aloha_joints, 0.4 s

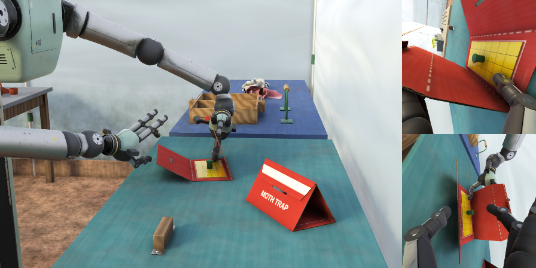R joints 7 48 -58 118 1 -5 47, 435 4 908, 54 81 -24, 35 5 94, 60, tips 0 -40 145, 23 103 129, 0 38 147, -23 103 129. L joints 64 28 -90 38 -52 64 24, 621 128 882, -5 -94 -35, -17 35 -92, 82, tips 0 50 145, 23 -102 130, 0 -49 146, -23 -103 129. Torso joints 787. Base. Camera 767 -1473 1319, -12 96 -24, 99 12 -2
[1.121, 0.489, -1.564, 0.658, -0.906, 1.123, 0.426, 0.65, 0.000, 0.050, 0.145, 0.023, -0.102, 0.130, 0.000, -0.049, 0.146, -0.023, -0.103, 0.129, 0.130, 0.842, -1.016, 2.068, 0.023, -0.091, 0.813, 0.48, 0.000, -0.040, 0.145, 0.023, 0.103, 0.129, 0.000, 0.038, 0.147, -0.023, 0.103, 0.129, 0.787, 0.000, 0.000, 0.000]

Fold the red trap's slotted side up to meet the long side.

[1.116, 0.483, -1.571, 0.647, -0.899, 1.132, 0.426, 0.74, 0.000, 0.062, 0.144, 0.023, -0.102, 0.130, 0.000, -0.049, 0.146, -0.023, -0.103, 0.129, 0.235, 0.787, -0.986, 1.990, -0.073, -0.093, 0.887, 0.48, 0.000, -0.041, 0.145, 0.023, 0.103, 0.129, 0.000, 0.038, 0.147, -0.023, 0.103, 0.129, 0.786, 0.000, 0.000, 0.000]
